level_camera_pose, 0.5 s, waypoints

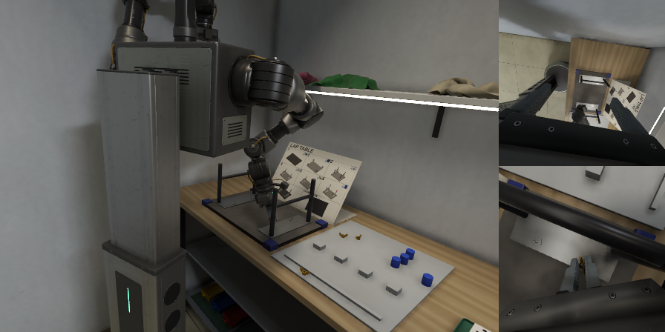R 127 518 1034, 33 94 -9, -27 1 -96, 12. L -201 -71 1340, 0 100 0, 83 0 55, 110. Base. Camera 573, 2 29 96, 100 -6 0
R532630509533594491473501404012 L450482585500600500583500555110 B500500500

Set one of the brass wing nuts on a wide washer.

R532630509533594491473501404000
